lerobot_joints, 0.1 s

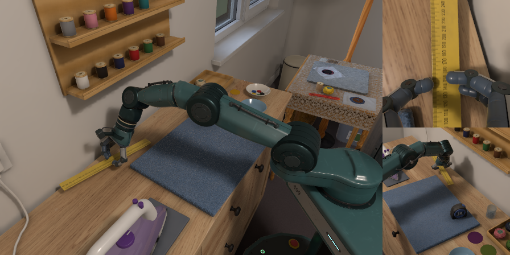R joints 25 15 68 41 32 58 2, 650 -315 30, 49 17 -85, 52 -84 13, 20, tips 0 -21 109, 10 7 107, -10 20 111. Torso joints 593. Camera 551 357 649, -19 -77 -61, -97 24 0
{"j1.pos": 24.7, "j2.pos": 15.4, "j3.pos": 68.2, "j4.pos": 40.8, "j5.pos": 31.9, "j6.pos": 57.8, "j7.pos": 1.9, "grip.pos": 19, "thumb_x.pos": 0.0, "thumb_y.pos": -21.3, "thumb_z.pos": 108.6, "index_x.pos": 9.7, "index_y.pos": 6.7, "index_z.pos": 106.7, "middle_x.pos": -9.7, "middle_y.pos": 20.3, "middle_z.pos": 110.7, "t1.pos": 592.7}

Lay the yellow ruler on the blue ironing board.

{"j1.pos": 24.2, "j2.pos": 15.8, "j3.pos": 66.4, "j4.pos": 41.8, "j5.pos": 31.4, "j6.pos": 58.4, "j7.pos": 2.4, "grip.pos": 5, "thumb_x.pos": 0.0, "thumb_y.pos": -15.4, "thumb_z.pos": 105.4, "index_x.pos": 9.7, "index_y.pos": 7.8, "index_z.pos": 107.6, "middle_x.pos": -9.7, "middle_y.pos": 9.3, "middle_z.pos": 106.3, "t1.pos": 592.7}
